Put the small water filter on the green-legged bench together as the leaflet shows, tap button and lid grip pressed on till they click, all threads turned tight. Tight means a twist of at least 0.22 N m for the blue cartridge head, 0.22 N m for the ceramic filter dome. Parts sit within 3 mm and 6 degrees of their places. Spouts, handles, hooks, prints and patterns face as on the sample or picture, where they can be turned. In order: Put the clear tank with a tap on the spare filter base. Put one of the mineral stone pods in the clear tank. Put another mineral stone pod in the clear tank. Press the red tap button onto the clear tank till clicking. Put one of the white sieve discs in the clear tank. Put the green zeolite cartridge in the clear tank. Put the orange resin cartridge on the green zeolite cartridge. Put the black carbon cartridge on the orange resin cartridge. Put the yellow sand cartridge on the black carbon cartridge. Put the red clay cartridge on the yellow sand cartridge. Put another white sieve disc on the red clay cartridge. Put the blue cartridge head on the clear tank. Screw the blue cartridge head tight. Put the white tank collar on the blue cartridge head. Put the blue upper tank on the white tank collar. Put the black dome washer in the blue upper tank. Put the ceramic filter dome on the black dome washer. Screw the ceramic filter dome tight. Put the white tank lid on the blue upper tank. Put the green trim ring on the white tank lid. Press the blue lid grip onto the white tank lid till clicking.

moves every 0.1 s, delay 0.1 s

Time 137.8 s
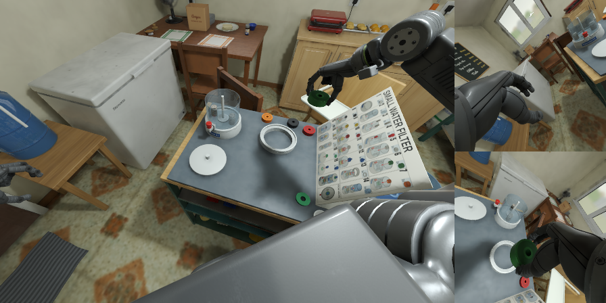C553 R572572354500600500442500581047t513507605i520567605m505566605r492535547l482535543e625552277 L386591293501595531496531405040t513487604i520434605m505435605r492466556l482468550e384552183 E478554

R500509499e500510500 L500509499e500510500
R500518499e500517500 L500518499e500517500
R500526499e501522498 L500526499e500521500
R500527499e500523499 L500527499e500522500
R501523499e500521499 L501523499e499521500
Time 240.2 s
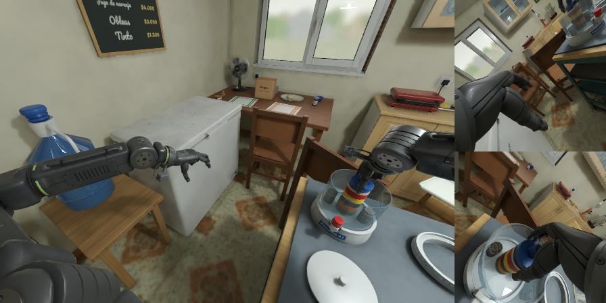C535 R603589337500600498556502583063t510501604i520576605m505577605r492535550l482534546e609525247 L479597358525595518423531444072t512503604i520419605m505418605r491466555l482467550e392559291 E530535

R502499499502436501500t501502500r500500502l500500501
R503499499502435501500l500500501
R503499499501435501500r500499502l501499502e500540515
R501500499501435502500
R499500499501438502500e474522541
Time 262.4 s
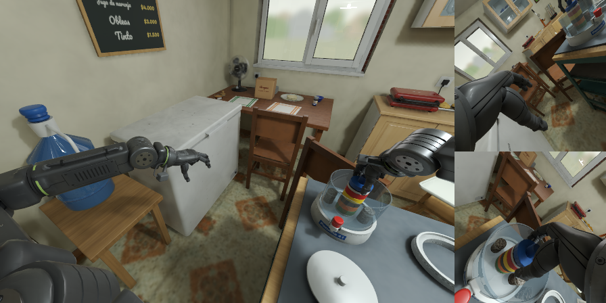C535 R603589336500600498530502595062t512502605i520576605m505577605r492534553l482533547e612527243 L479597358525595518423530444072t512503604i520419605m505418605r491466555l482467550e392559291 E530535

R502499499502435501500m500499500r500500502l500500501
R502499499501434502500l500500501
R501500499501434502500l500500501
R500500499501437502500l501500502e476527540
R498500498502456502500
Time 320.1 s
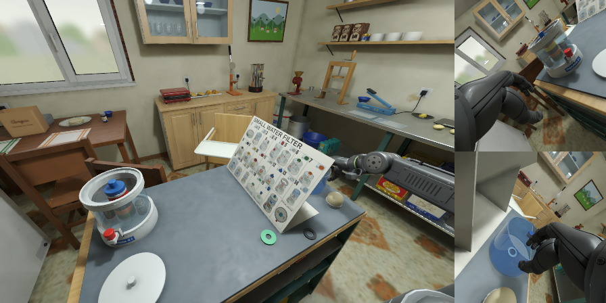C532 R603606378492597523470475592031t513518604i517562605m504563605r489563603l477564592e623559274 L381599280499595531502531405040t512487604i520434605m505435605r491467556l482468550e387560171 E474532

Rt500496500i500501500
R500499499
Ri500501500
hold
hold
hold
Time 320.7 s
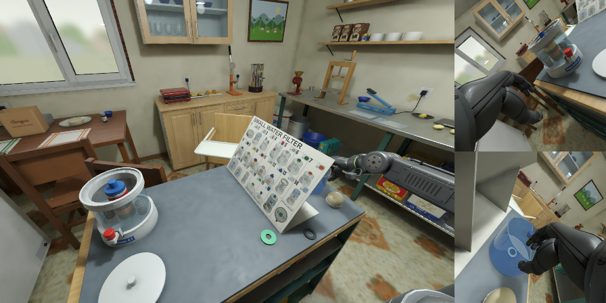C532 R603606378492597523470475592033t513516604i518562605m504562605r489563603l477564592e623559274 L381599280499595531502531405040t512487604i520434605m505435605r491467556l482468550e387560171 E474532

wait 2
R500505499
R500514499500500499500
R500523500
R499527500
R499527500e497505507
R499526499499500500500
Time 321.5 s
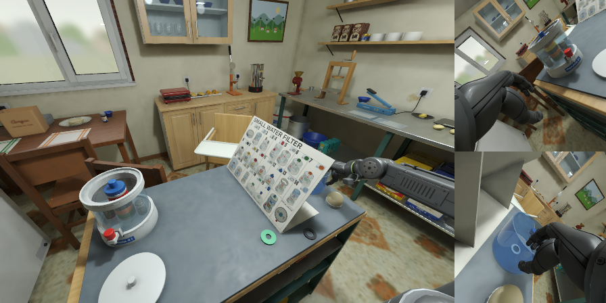C532 R603613378493597523469476592033t513516604i518562605m504562605r489563603l477564592e623559276 L381599280499595531502531405040t512487604i520434605m505435605r491467556l482468550e387560171 E474532

R500519499
hold
R500503499
hold
hold
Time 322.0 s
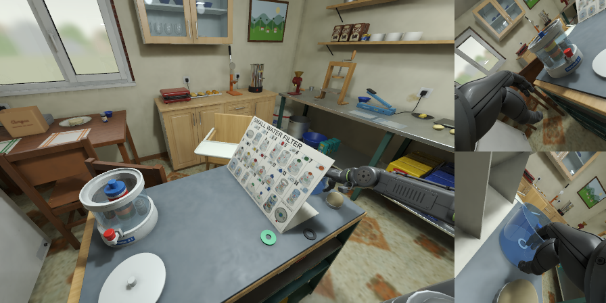C532 R603621378493597522469476592033t513516604i518562605m504562605r489563603l477564592e622561278 L381599280499595531502531405040t512487604i520434605m505435605r491467556l482468550e387560171 E474532

R500499499501499500500t500503500i500497500m500497500r500496500l500496500
Rt500504500i500495500m500495500r500494500l500495500
R500499499t500504500r500494500l500495500
Rt500504500i500495500m500495500r500494500l500495500
Rt500503500i500495500m500495500r500494500l500495500
Rt500503500i500495500m500495500r500494500l500495500
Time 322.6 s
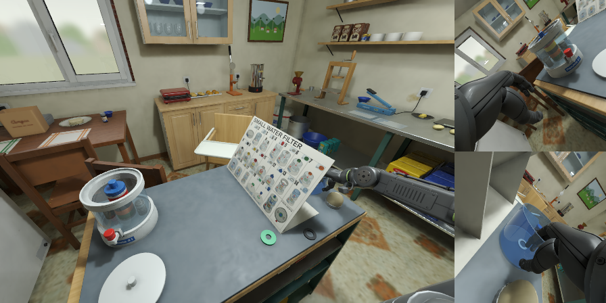C532 R603621378492597523468476592024t513521604i518557605m504557605r489556603l477558592e622561278 L381599280499595531502531405040t512487604i520434605m505435605r491467556l482468550e387560171 E474532

Rt500503500i500495500m500495500r500494500l500501500
Rt500504500i500495500m500495500r500494500
Ri500495500m500495500r500494499
Rt500504500i500495500m500495500r500494499
Rt500504500i500495500m500495500
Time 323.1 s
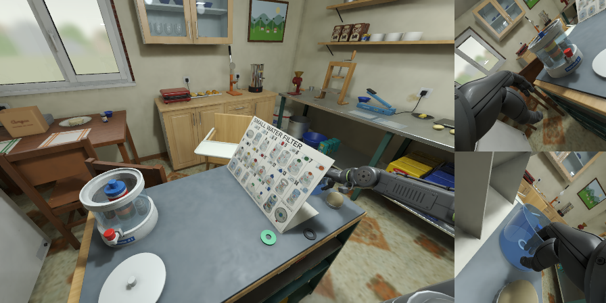C532 R603621378492597523468476592011t513525604i518549605m504549605r489547602l477557592e622561278 L381599280499595531502531405040t512487604i520434605m505435605r491467556l482468550e387560171 E474532

Rt500504500i500495500m500495500r500499500
Rt499504500i500495500m500496500
Rt499504500
Ri500499499
Rt501510496i499493497m500497498r501497499
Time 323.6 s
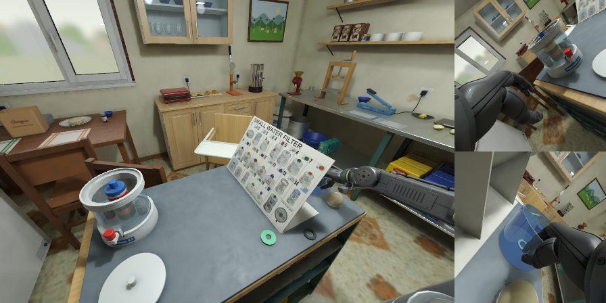C532 R603621378492597523468476592001t513530605i518544606m504543606r489545603l476558592e622561277 L381599280499595531502531405040t512487604i520434605m505435605r491467556l482468550e387560171 E474532

Rt503521491i499488495m500495497r501496498l500499500
Rt504528485i498484492m501492495r501495498
Rt503526487
Rt503526486i496484492l501498500
Rt503526487
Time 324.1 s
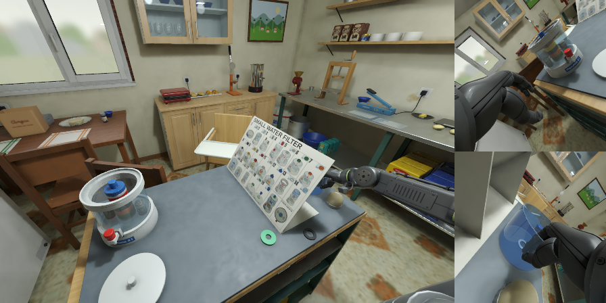C532 R603621378492597523468476592000t514532604i519542605m505542605r490544602l476557592e622561278 L381599280499595531502531405040t512487604i520434605m505435605r491467556l482468550e387560171 E474532

hold
Rl500499500
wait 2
R500485499
R500469499501500501500
R500449498503499501500
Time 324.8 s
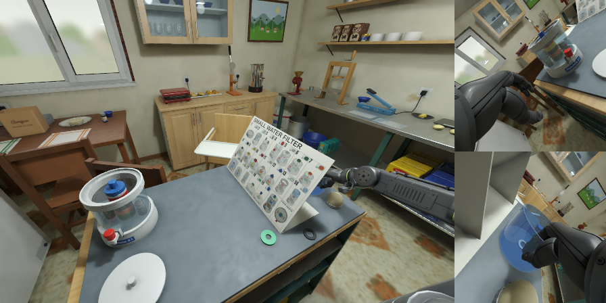C532 R603620378492597523468476592000t514532604i519542605m506542605r490544602l477555592e622561277 L381599280499595531502531405040t512487604i520434605m505435605r491467556l482468550e387560171 E474532

R500435497505498502500
R500423497506497502500
R501418498507496502500
R500417498507496503500e500502500
R500417498507496503500
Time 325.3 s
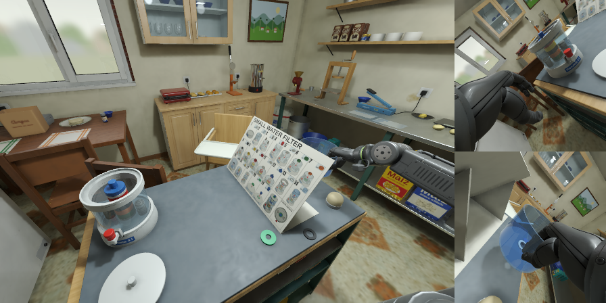C532 R603593378490595528466470589000t514532604i519542605m506542605r490544602l477555592e624560272 L381599280499595531502531405040t512487604i520434605m505435605r491467556l482468550e387560171 E474532

R497417500507496503500
R492419505507496503500
R479428516507497503500
R465439528506497502500
R452455539504498502500
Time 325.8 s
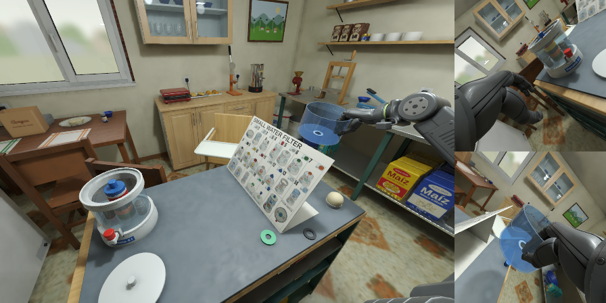C532 R600557381484592536463460584000t514532604i519542605m506542605r490543602l477555592e622557279 L381599280499595531502531405040t512487604i520434605m505435605r491467556l482468550e387560171 E474532

R444467545504498502500
R440476548
R438479548504499501500
R435479542505499501500e461481542
R431478531505498502500
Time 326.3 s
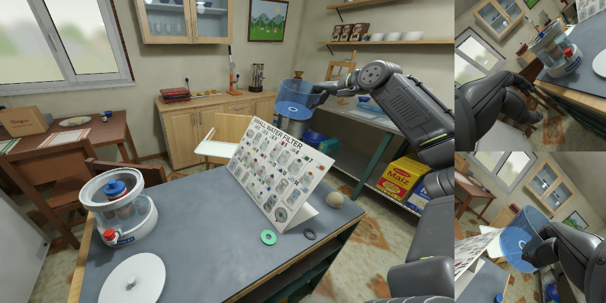C532 R577543400481590539461456581000t514532604i519542605m506542605r490543602l477555592e609549301 L381599280499595531502531405040t512487604i520434605m505435605r491467556l482468550e387560170 E474532

R431478507505498502500
R434480482505498502500
R446485455505498502500
R459489436504498502500
R472494424
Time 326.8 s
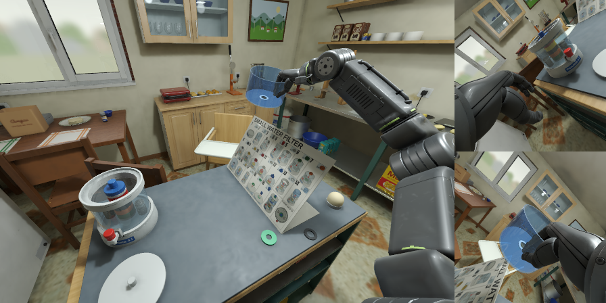C532 R548534402477587544460450577000t514532604i519542605m506542605r490543602l477555592e601544309 L382599280499595531502531405040t512487604i520434605m505435605r491467556l482468550e388560170 E474532

R478498420502499502500
R481503419502498502500
R483511422502498501500
R486530433502498501500
R490551448501498501500
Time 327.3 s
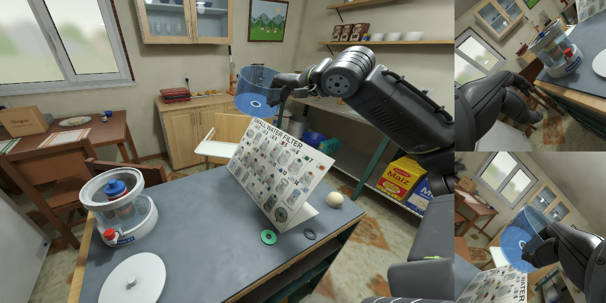C532 R537534369475584548460446574000t514532604i519542605m506542605r490543602l477555592e612549297 L381599280499595531502531405040t512487604i520434605m505435605r491467556l482468550e387560170 E474532

R494568469501498501500
R498577485501498501500
R500582494e513515473 Le501500500
R501581497501498501500e508513479
R499575497e504510487
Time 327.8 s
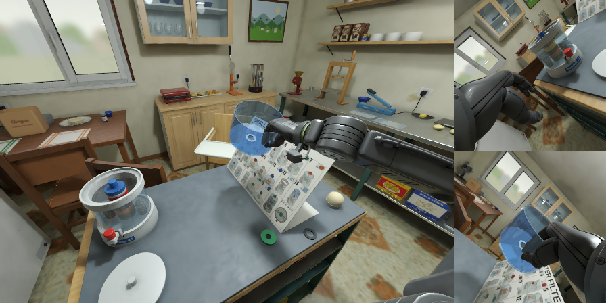C532 R534562356473583550459444572000t514532604i519542605m506542605r490543602l477555592e620556284 L381599280499595531502531405040t512487604i520434605m505435605r491467556l482468550e387560171 E474532

R495562497500498500500
R474531497498498499500
R450500498496498497500
R431480498495499497500
R422475498494499496500e442475575
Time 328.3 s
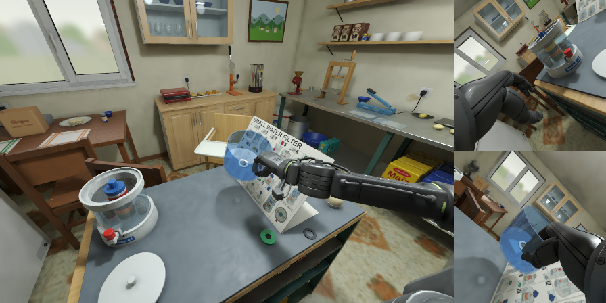C532 R525583356472584547457445572000t514532604i519542605m506541604r490543602l477555592e617557289 L381599280499595531502531405040t512487604i520434605m505435605r491467556l482468550e387559171 E474532

R420476496494499496500e432471570
R421476494495499496500e426469560
R422478490495499497500e422471549
R421480486496499497500t504527486m498493497l500499500e419472539
R421482482496499497500e417473529
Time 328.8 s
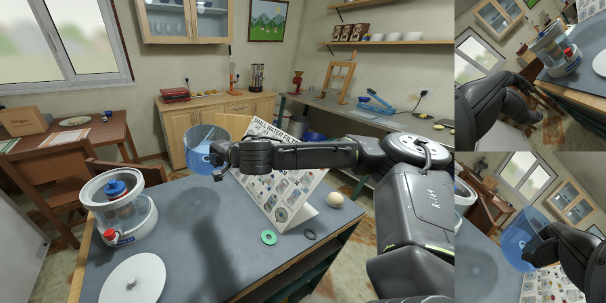C532 R492574354477590538453456577000t514532604i519542605m506541604r490543602l477555592e589546318 L382599280499595531502531405040t512487604i520434605m505435605r491467556l482468550e387559170 E474532

R422485477495498497500m499494497e417466517
R423487473494498497500m501497498l500499500e417455503
R425489470494498497500e418452491
R427490467495499497500e419460484
R429491465495499497500e422469478
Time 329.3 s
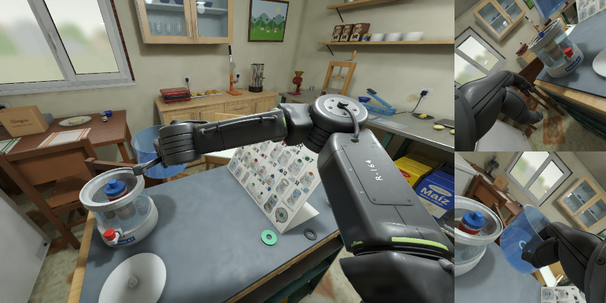C532 R457569345482594529450466579000t514532604i519543605m503542605r490543602l477553592e553529325 L382599280499595531502531405040t512487604i520434605m505435605r491467556l482468550e388559170 E474532

R435493466495499497500t503526487i497483492m501495498r500496498l500499500e429482477
R443494468496499498500e439493478
R457496475497499499500e454499482
R471497482498499500500
R485497490
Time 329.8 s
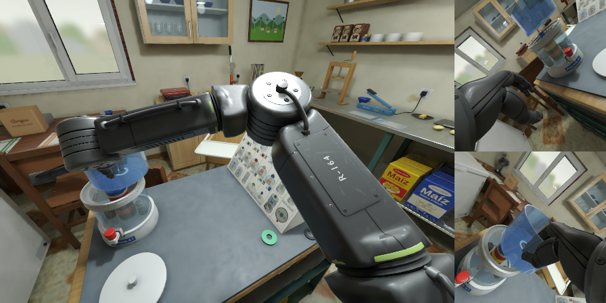C532 R430566331487597522447475581000t514532604i518543606m504541605r489543602l477552592e523521316 L382599280499595531502531405040t512487604i520434605m505435605r491467556l482468550e388559170 E474532

hold
R500498499
Rt502526487m500494497l500499500
hold
hold
hold
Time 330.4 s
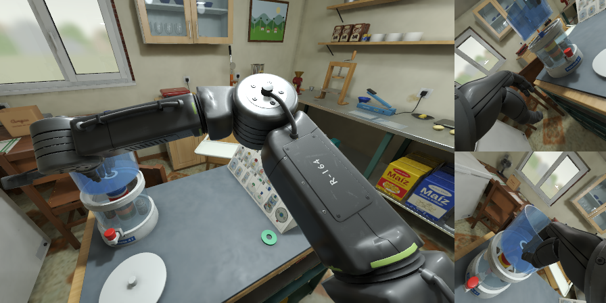C532 R425566328487597520447476581000t514532604i518543606m504541605r489543602l476551592e519521314 L382599280499595531502531405040t512487604i520434605m505435605r491467556l482468550e388559170 E474532

R503499500m500495497r501497499l501499500
hold
hold
R502498500
R502498500501500500500
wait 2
R501505497
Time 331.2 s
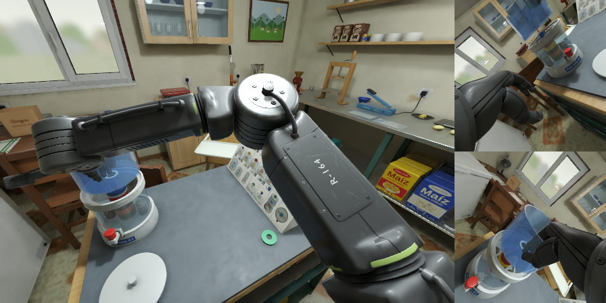C532 R426566329487597521447476581000t514532604i518543606m503541605r490543602l477550592e519521314 L382599280499595531502531405040t512487604i520434605m505435605r491467556l482468550e388559170 E474532

R499510496
R499510497
R500505498
hold
hold
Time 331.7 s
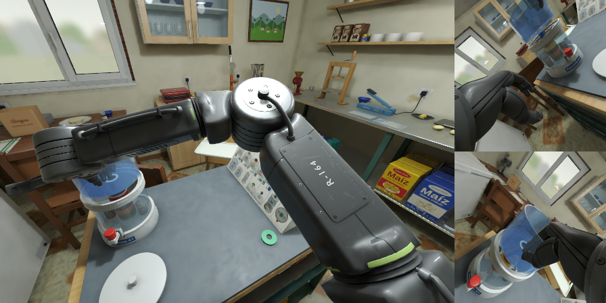C532 R425569328487597521447475581000t514532604i518543606m503541605r490543602l477550592e518523314 L382599280499595531502531405040t512487604i520434605m505435605r491467556l482468550e388559170 E474532

hold
Rt501526486l500499500
R502501499
R502503499
R501505499
R501506499
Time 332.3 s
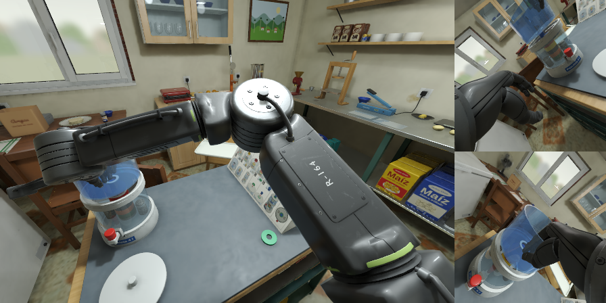C532 R425570328487597521447476581000t513532604i518543606m503541605r490543602l477550592e518523314 L382599280499595531502531405040t512487604i520434605m505435605r491467556l482468550e388559170 E474532

R501506499
R502506500
R502505500
R502506500
R501506499
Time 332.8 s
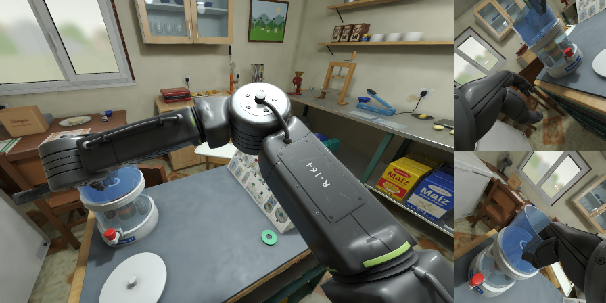C532 R425573328487597521447475581000t513532604i518543606m503541605r490543602l477550592e518525315 L382599280499595531502531405040t512487604i520434605m505435605r491467556l482468550e388559170 E474532

R501506499
R501504499
hold
hold
hold
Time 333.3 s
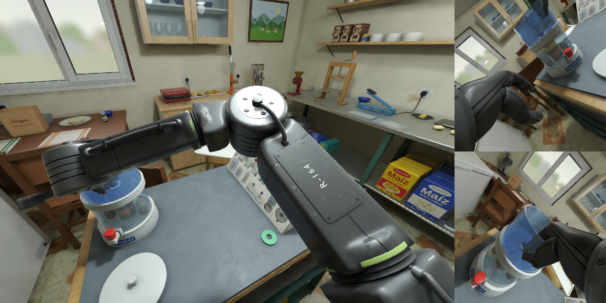C532 R425576328487597521447476581000t513532604i518543606m503541605r490543602l477550592e517526315 L382599280499595531502531405040t512487604i520434605m505435605r491467556l482468550e388559170 E474532

R502500500t500514495i499491497m500497499r500499499
Rt500499500i500499500m500499500r500499500
R502500500500500500500i500501500m500501500r500501500l500501500
Rt500499500i500502500m500502500r500502500l500502500
Ri500502500m500503500r500503500l500503500
Rt500499500i500504500m500504500r500504500l500504500
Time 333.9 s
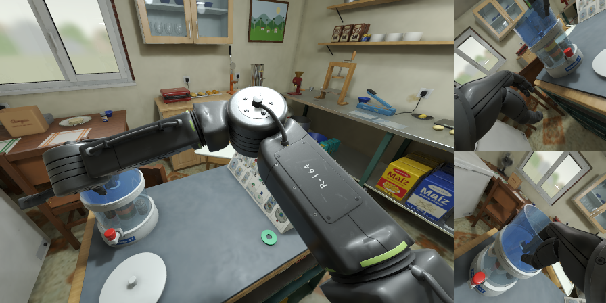C532 R425576328487597520447476581002t514529604i518544606m503543605r490544602l477551592e517526316 L382599280499595531502531405040t512487604i520434605m505435605r491467556l482468550e388559170 E474532

Rt500492500i500513499m500511500r500509500l500509500
Rt499485499i500521497m500515500r500513500l500511500
Rt499481500i500524496m500516500r500517500l500513500
Rt499482500i500519499m500518500r500518500l500517499
Rt500490500i500510501m500514500r500514500l500513500
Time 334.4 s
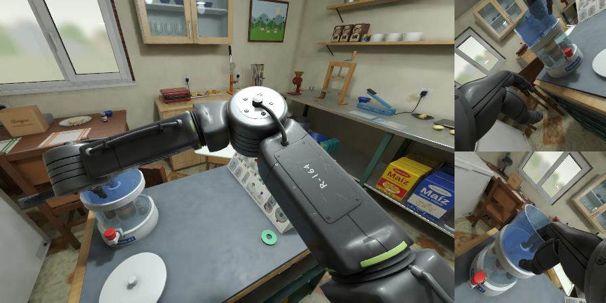C532 R425576328487597521447476581031t513516604i518562604m503558605r490558602l477563592e517526316 L382599280499595531502531405040t512487604i520434605m505435605r491467556l482468550e388559171 E474532

Rt500497500l500506500
Ri500500501
Rl500498500
Rl500499500
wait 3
R502492499
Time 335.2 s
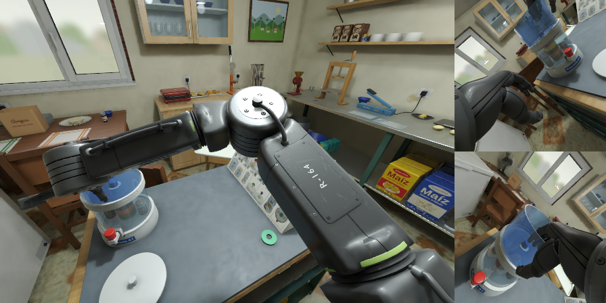C532 R425576328487597521447476581052t512507604i518572605m503572605r490572602l477574592e517526316 L382599280499595531502531405040t512487604i520434605m505435605r491467556l482468550e388559171 E474532

R502480499e501490495
R502463500500499500500e505483493
R504448500500498501500e509478492
R519450503500495501500
R544467509501490501500
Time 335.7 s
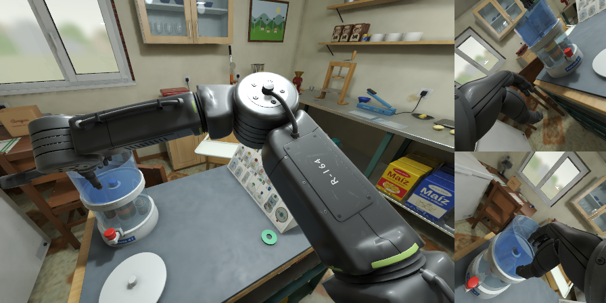C532 R425563328486597521446475580052t512507604i518572605m503572605r490572602l477574592e519521314 L382599280499595531502531405040t512487604i520434605m505435605r491467556l482468550e388559170 E474532

R566488514501487501500
R577503517501486501500e586508522
R579513517501487501500e587515516
R576522515501488500500e585522509
R573530514500488500500e582530503
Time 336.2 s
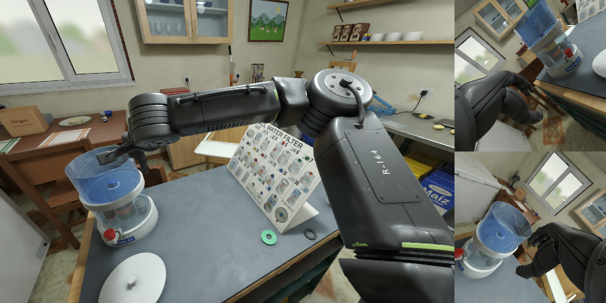C532 R453560334480596520432472568052t512507604i518572605m503572605r490572602l477574592e549520321 L382599280499595531502531405040t512487604i520434605m505435605r491467556l482468550e387559170 E474532

R570537514500487500500
R569542514500486501500
R567546514500485501500
R565548513500484501500
R563549512500484501500
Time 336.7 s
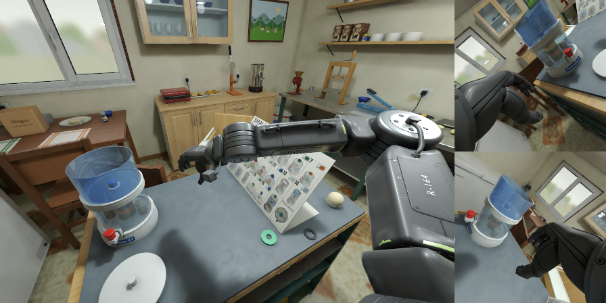C532 R483577341476596516420471552052t512507604i518572605m503572605r490572602l477574592e585537319 L382599280499595531502531405040t512487604i520434605m505435605r491467556l482468550e387559170 E474532

R558547511501486501500
R551544510501488501500
R541536509501491501500
R530526507500493500500
R519516504
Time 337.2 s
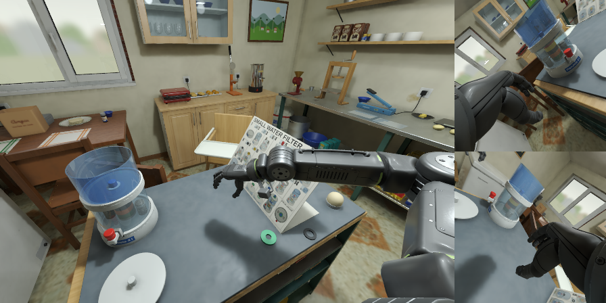C532 R505596345471595512412469536052t512507604i518572605m503572605r490572602l477574592e606552305 L381599280499595531502531405040t512487604i520434605m505435605r491467556l482468550e387559171 E474532

R509508501
R503503500501499500500
hold
hold
R501499499
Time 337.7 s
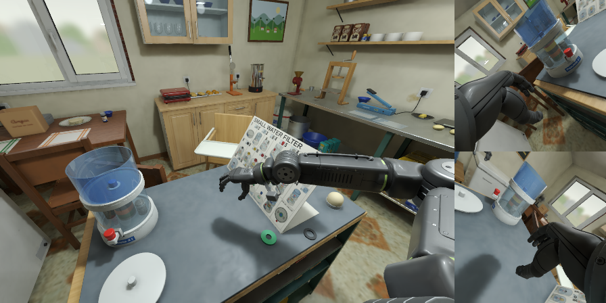C532 R508599346471595511411469533052t512507604i518572605m503572605r490572602l477574592e608554303 L381599280499595531502531405040t512487604i520434605m505435605r491467556l482468550e387559171 E474532

hold
R501497499e499495500 L501497499
R500492499e499489501 L501492499e500495500
R500484499e499482501 L501484499e500487500
R500475499e499478501 L500476499e500480500
R501470499e500475500 L500469499e500475500
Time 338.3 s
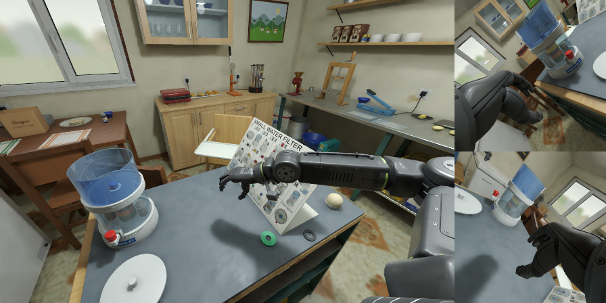C532 R508598346471595511411469533052t512507604i518572605m503572605r490572602l477574592e608553303 L382598280499595531502531405040t512487604i520434605m505435605r491467556l482468550e387561170 E474532

R501469499e500473500 L501469499e500473500
R501471499e499472501 L501471499e500473501
R501472499e499472501 L501471499e500472501
R501472499e499472501 L500471499e500472501
R501472499e499472501 L500472499e500471501
